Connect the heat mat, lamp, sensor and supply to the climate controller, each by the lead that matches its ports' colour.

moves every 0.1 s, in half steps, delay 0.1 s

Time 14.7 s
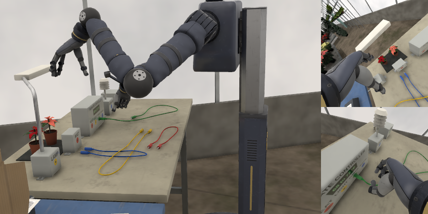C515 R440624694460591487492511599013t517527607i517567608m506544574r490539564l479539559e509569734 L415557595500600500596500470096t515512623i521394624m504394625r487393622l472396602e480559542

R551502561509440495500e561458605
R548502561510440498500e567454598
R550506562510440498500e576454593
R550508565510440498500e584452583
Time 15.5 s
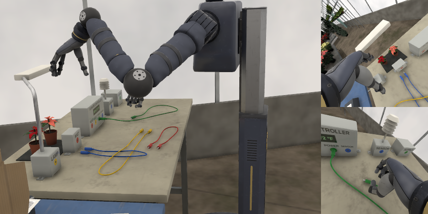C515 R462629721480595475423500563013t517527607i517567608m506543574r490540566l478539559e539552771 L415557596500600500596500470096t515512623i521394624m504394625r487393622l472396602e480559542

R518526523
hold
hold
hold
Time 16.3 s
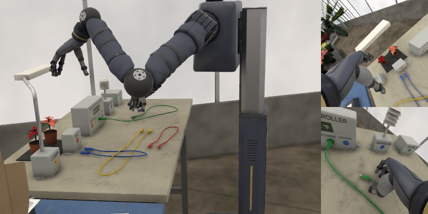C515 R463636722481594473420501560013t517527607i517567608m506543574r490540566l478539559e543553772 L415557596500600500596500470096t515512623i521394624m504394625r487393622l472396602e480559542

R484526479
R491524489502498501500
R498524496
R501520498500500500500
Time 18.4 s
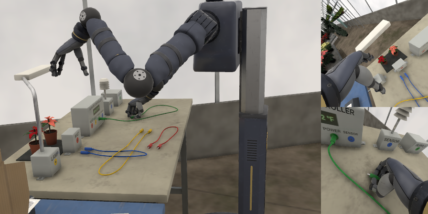C515 R460643718480594474419500559001t518534605i519557606m506544572r490540564l479539558e538559767 L415557596500600500596500470096t515512623i521394624m504394625r487393622l472396602e480559542

R503506503t501511496i502489495m500500497r500500497l501500497
Rm500500497
R502504501t500510496m500500497r500500497
Rm500500497r500501497l500500498
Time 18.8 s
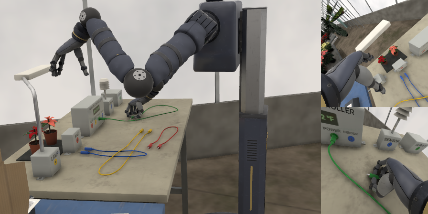C515 R460643718481594473419500559000t519535605i523556607m506544569r490540561l479539555e538559767 L415557596500600500596500470096t515512623i521394624m504394625r487393622l472396602e480559542

R502504501
R502500501t501511495m500500497r500501498l500501498
R503488503
R501470506m500501497r500501498
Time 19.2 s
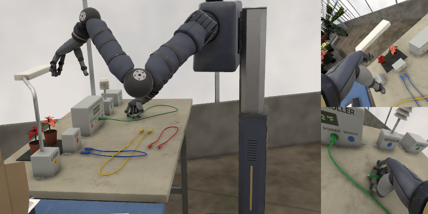C515 R460643718481595474419500559000t517535606i523556607m506544565r490541558l479540553e538559767 L415557596500600500596500470096t515512623i521394624m504394625r487393622l472396602e480559542

R499448517500506500500t502507496i497493496l500501499
R499438533498512499500t503504498i497496498
R500444560497524497500m500501499r499501499l500501499e519460524
R500460584497536497500l500501499e520464522
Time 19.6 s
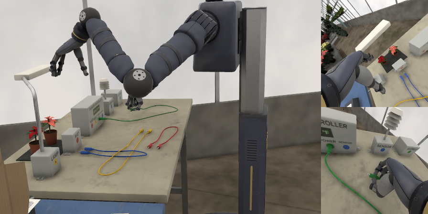C515 R460632723480595474423501564001t519534606i519557608m506545563r490541556l478541552e540554771 L415557596500600500596500470096t515512623i521394624m504394625r487393622l472396602e480559542

R500478599495546496500r499502499
R502490603494550495500
R502496603495550496500
R501498605495550496500e510488506
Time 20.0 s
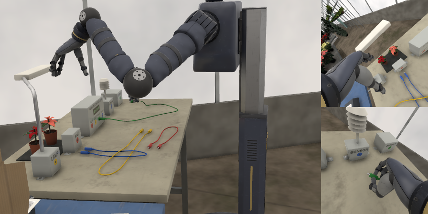C515 R460627744475594478449506586002t519534606i519557608m506545562r490543555l478542551e545549775 L415557596500600500596500470096t515512623i521394624m504394625r487393622l472396602e480559542

R502500603494550498500e506488505
R501500605494550498500e500492503
R499502604494550498500e497498500
R495502603496550499500e490500497
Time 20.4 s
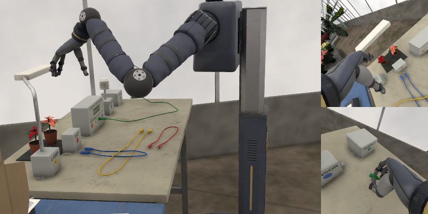C515 R460627767470594485484511598002t519534606i519557608m506545562r490543555l478542551e547546776 L415557596500600500596500470096t515512623i521394624m504394625r487393622l472396602e480559542

R490512593496542499500
R482520581497534500500t500505497
R477526559497522500500
R475526536500510500500t500507497i501494497
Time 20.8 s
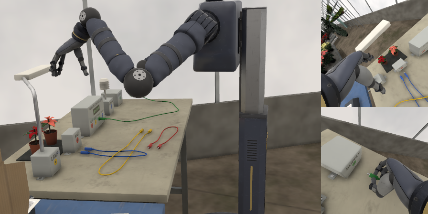C515 R457630786466594491513514598002t519534606i519557608m506545562r490543555l478542551e543548774 L415557596500600500596500470096t515512623i521394624m504394625r487393622l472396602e480559542

R484518516t500508496i501492496
Rt500509495i501491495
Rt501508496i501492496
Rt501504498i501496498
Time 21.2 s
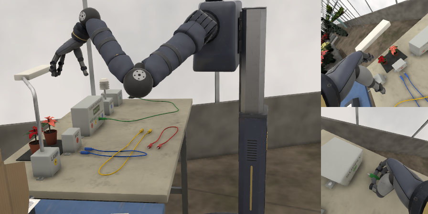C515 R454634789466594492515514598002t519534606i519556607m506545562r490543555l478542551e539550772 L415557596500600500596500470096t515512623i521394624m504394625r487393622l472396602e480559542

R497500500500502500500
R482504503500504497500t500504498
R466506506498506496500
R462506505
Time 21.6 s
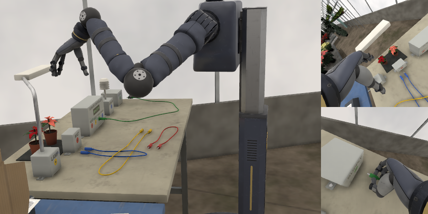C515 R452634789467594492517514598002t519534606i519557608m506545562r490543555l478542551e537551771 L415557596500600500596500470096t515512623i521394624m504394625r487393622l472396602e480559542

R465504505501502498500
R471502504
R473498504
R479498503
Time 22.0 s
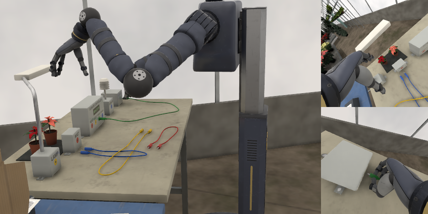C515 R445635790468594493518514597002t519534606i519557608m506545562r490543555l478542551e530553766 L415557596500600500596500470096t515512623i521394624m504394625r487393622l472396602e480559542

R485500503
R486500501
R486498501t501505497i501494497
R487498500t502506497i501493497e488494495
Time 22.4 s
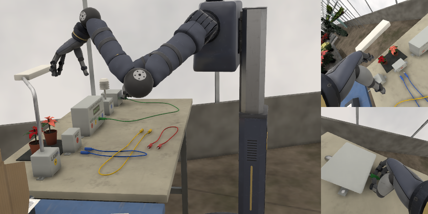C515 R442635791468595493519514597002t517534606i519557608m506545562r490543555l478542551e526554764 L416557596500600500596500470096t515512623i521394624m504394625r487393622l472396602e480559542

Rt502507497i501492496
Rt503508496i502491495
Rt503509495i502490494
Rt503513493i503486492m500500501r500500501
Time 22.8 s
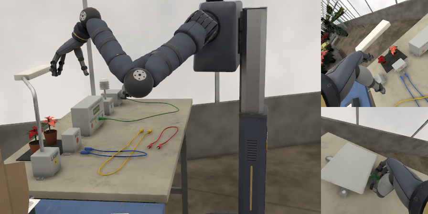C515 R442635791468595493519514597001t517535605i519557608m506545562r490543555l478542551e525553763 L416557596500600500596500470096t515512623i521394624m504394625r487393622l472396602e480559542

R487498500499498502500t504521487i504480485l500500501
R483498502500496500500t505524484i506477483
R479498500500496500500t506525483i506476482
R472496500r500500499l501500500
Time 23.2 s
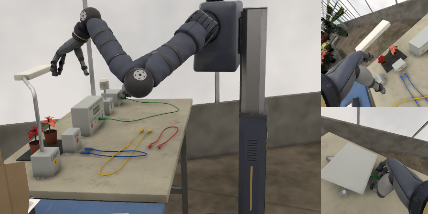C515 R441635791469595493517513598000t516536605i519556607m506545563r490543556l478542551e525553763 L416557596500600500596500470096t515512623i521394624m504394625r487393622l472396602e480559542

R466494500t506525484
R462494499
R466496497
R477500496499498502500
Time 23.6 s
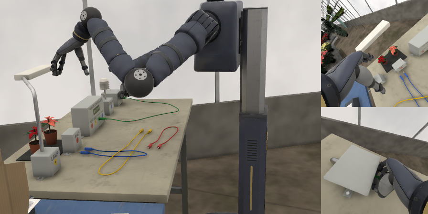C515 R438634792468595493518513598000t513537604i519556607m506545563r490543556l478542551e522554761 L416557596500600500595500470096t515512623i521394624m504394625r487393622l472396602e480559542

R486502498501498508500
R496502499501500514500
R503504500502500517500
R506504499503500518500
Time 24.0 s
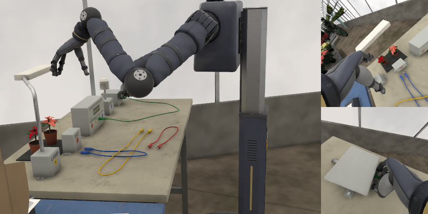C515 R438634792462592494517514598000t513536605i519556607m506545563r490543556l478542551e524554762 L416557596500600500596500470096t515512623i521394624m504394625r487393622l472396602e480559542

R506504499503500513500
hold
R503502500499500502500 L500500503
hold
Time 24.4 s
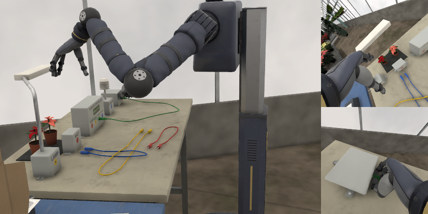C515 R438634792455589495516514598000t514536605i519556607m506545563r490543556l478542551e528554765 L415557595500600500596500471096t515512623i521394624m504394625r487393622l472396602e480559541

R503502503 L499500502
R503502503t504519488i504481487
R500504503t501507496i501493496
R496504505t500499500i500501500
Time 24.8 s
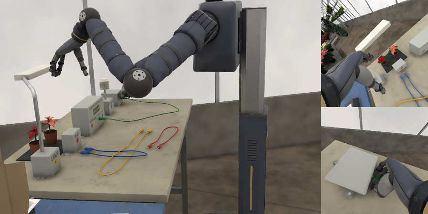C515 R438634792455589494516514598000t514536605i519556607m506545563r490543556l478542551e529554765 L415557596500600500596500470096t515512623i521394624m504394625r487393622l472396602e480559542

R495504503t500498500i500502500 L501500498
R497504503t501496501i500503500 L500500500
R504504501499500494500t501495501i500503500
R514502499498500490500t502493502i499507500m500499505r500498504l501498502
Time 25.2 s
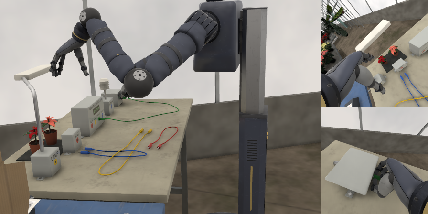C515 R438635792456589495516514598005t514533606i518559608m506545563r490543556l478542551e528555765 L415557595500600500596500470096t515512623i521394624m504394625r487393622l472396602e480559542

R514498496497502487500t503494501m500498507r500499503l500499503
R511496496497502487500t502498500i499504500m500498508r500498507l501498505
R507498495498500490500t502501499m500500506r500500504l500499504
R506500499498500493500m500500504r500500504
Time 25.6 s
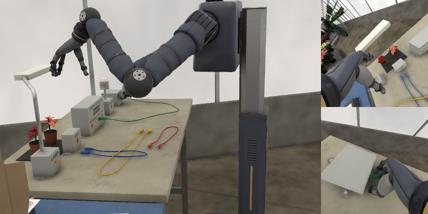C515 R441635791464593493518514597013t517527607i517565608m506543571r490541561l479540555e528554765 L415557596500600500596500470096t515512623i521394624m504394625r487393622l472396602e480559542

R503500500r500500502l500500502
Rt500501500r500500502
Rm500500501r500500502l500500502
Rr500500502
Rt500504500i501496500r500499502l501499501
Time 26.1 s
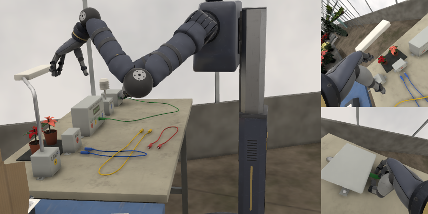C515 R442635791466594493519514597011t518529606i517566608m506543574r490541565l478540559e527554764 L415557596500600500596500470096t515512623i521394624m504394625r487393622l472396602e480559542

Rt500505500i501495500r500499501
R503500500
Ri500495500
R500500500i500495500
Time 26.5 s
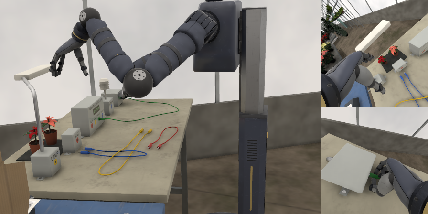C515 R442635791466594493519514597004t518533606i518561608m506543574r490540566l479539559e527554765 L415557596500600500596500470096t515512623i521394624m504394625r487393622l472396602e480559542

Rt500496500i500495500
R497500500t500502498i501496498
R493500499t502514493i503488492m500500498r500500497l500501498
R486498498t503524486i505480484m500500497l501500497
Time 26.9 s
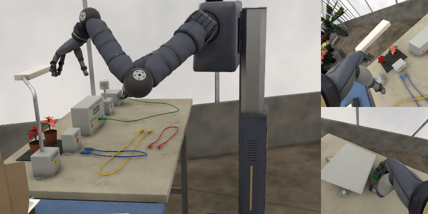C515 R442635791466594493519514597003t517532606i519557608m506543574r490540566l479539559e527554764 L415557596500600500596500470096t515512623i521394624m504394625r487393622l472396602e480559542

R483496499t504524485i504478483m500500497r500500497e482494490
R477494496t504524485i502477483m500500497r500500497l501501497
R478496498t505523486m500500497r500500497l501500497
R477498496m500500497r500500497
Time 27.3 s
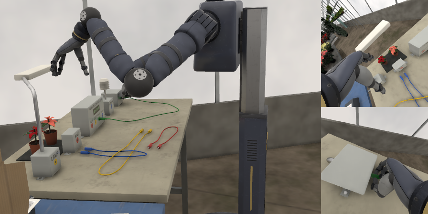C515 R441635791466594493520514597000t515537604i519557606m506543570r490540562l479539555e525553763 L416557596500600500595500470096t515512623i521394624m504394625r487393622l472396602e480559542

R475496495t507522486m500500497r500500497l500500498 L496502499
R475494492
R472492493t507522485m500500497r500501497l500501498
R471492494
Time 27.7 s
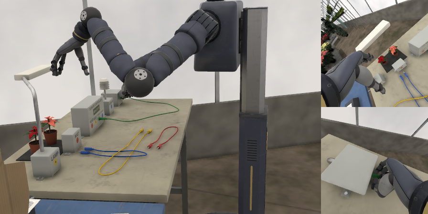C515 R440635791466594494520514597000t514537604i519557607m506543567r490540559l479540553e524554762 L416557596500600500595500470096t515512623i521394624m504394625r487393622l472396602e480559542

R471494497
R471494497t508522486m500501498r499501499l500501499
R469494497
R467496496
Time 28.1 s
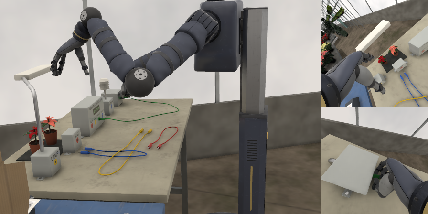C515 R439635791466594494520514597000t512538603i519557607m506544564r490541557l479541551e523554762 L416557595500600500595500470096t515512623i521394624m504394625r487393622l472396602e480559541

Rm500501499r500502499l500501500
R473494498500496503500 L492504504
R481496497502498507500
R490496499501498511500
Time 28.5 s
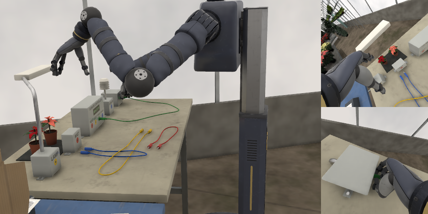C515 R439635791465594494520513597000t511538603i519557607m506545563r490543556l478542551e523554761 L416557596500600500596500470096t515512623i521394624m504394625r487393622l472396602e480559542

R500498500502498517500
R506498499502500517500
R506498499
R504498501500500503500 L499500502
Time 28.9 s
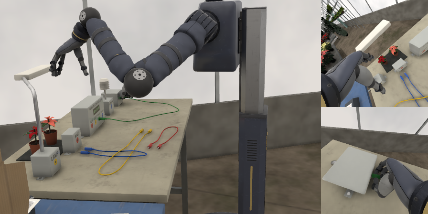C515 R439635791455589496519514597000t513537604i519557607m506545563r490543556l478542551e528554765 L415557595500600500596500471096t515512623i521394624m504394625r487393622l472396602e480559541

hold
R504498501
hold
R502498501
